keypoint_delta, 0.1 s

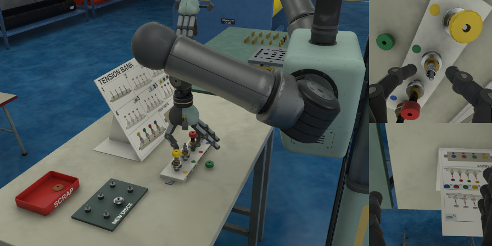R 17 397 1494, 0 100 0, -30 0 -95, 126, tips 0 -75 145, 23 74 147, 0 74 147, -23 74 147. L -3 637 1068, 3 100 0, -100 3 3, 38, tips 0 29 145, 23 -100 131, 0 -26 146, -23 -101 130. Base. Camera 701, 0 46 89, 100 1 0

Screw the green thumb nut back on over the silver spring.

R501500500499500500499500500 L501468499505499499496499500t500499500i500498498m500501500r500499499 B500500500
